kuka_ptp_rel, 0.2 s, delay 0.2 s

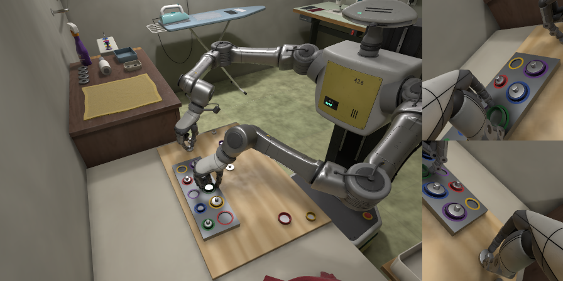R joints 67 70 -61 95 -112 60 -141, 679 -287 37, 0 0 -100, 100 9 0, 3, tips 16 37 134, 17 66 135, 7 47 80, -11 43 71. L joints 72 27 -60 90 50 -72 44, 732 -49 45, 0 0 -100, -87 50 0, 24, tips 14 -22 134, 16 -76 136, 7 -48 67, -11 -47 60. Torso joints 544. Base. Camera 1003 483 713, -38 -68 -62, -84 53 -7

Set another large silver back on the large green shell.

R: PTP_REL {A1 0.04, A2 -0.06, A3 0.00, A4 -0.10, A5 0.03, A6 0.01, A7 -0.06}
R: GRIP(0.0)
R: SET_thumb({thumb_x -0.5, thumb_y 2.1, thumb_z -0.7})
R: SET_index({index_x -0.2, index_y -1.3, index_z -0.7})
L: PTP_REL {A1 0.20, A2 0.02, A3 0.12, A4 -0.06, A5 0.21, A6 -0.14, A7 -0.09}
L: GRIP(32.9)
L: SET_thumb({thumb_x -1.1, thumb_y 5.4, thumb_z -1.0})
L: SET_index({index_x 0.0, index_y -6.8, index_z 0.1})
L: SET_middle({middle_x 0.0, middle_y 1.0, middle_z 5.6})
L: SET_ring({ring_x 0.0, ring_y 2.1, ring_z 5.0})
